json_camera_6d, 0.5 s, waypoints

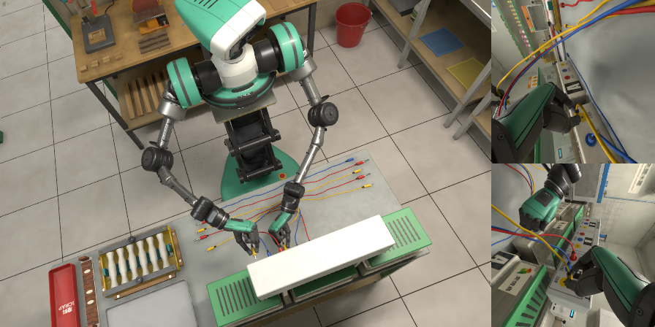R 25 287 1108, 35 93 10, 93 -36 4, 1, tips 16 35 125, 16 57 126, 7 45 63, -10 43 57, -22 42 51. L 150 319 1290, 33 94 6, 94 -33 5, 1, tips 15 -36 124, 16 -58 126, 7 -45 63, -10 -43 56, -22 -42 51. Base. Camera 1370, -12 -45 -88
{"right": {"position": [0.025, 0.287, 1.108], "rotation": [-0.074, -0.084, 0.994, 0.933, -0.357, 0.040], "gripper": 0.001, "thumb": [0.016, 0.035, 0.125], "index": [0.016, 0.057, 0.126], "middle": [0.007, 0.045, 0.063], "ring": [-0.010, 0.043, 0.057], "little": [-0.022, 0.042, 0.051]}, "left": {"position": [0.150, 0.319, 1.290], "rotation": [-0.070, -0.039, 0.997, 0.941, -0.335, 0.053], "gripper": 0.001, "thumb": [0.015, -0.036, 0.124], "index": [0.016, -0.058, 0.126], "middle": [0.007, -0.045, 0.063], "ring": [-0.010, -0.043, 0.056], "little": [-0.022, -0.042, 0.051]}, "base": [0.000, 0.000, 0.000]}

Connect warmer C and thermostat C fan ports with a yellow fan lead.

{"right": {"position": [0.032, 0.300, 1.117], "rotation": [-0.114, -0.115, 0.987, 0.918, -0.392, 0.060], "gripper": 0.000, "thumb": [0.016, 0.045, 0.122], "index": [0.017, 0.048, 0.123], "middle": [0.007, 0.045, 0.063], "ring": [-0.010, 0.042, 0.056], "little": [-0.021, 0.041, 0.051]}, "left": {"position": [0.150, 0.330, 1.301], "rotation": [-0.075, -0.043, 0.996, 0.934, -0.352, 0.055], "gripper": 0.000, "thumb": [0.016, -0.045, 0.122], "index": [0.017, -0.048, 0.122], "middle": [0.007, -0.045, 0.063], "ring": [-0.010, -0.043, 0.057], "little": [-0.022, -0.042, 0.052]}, "base": [0.000, 0.000, 0.000]}
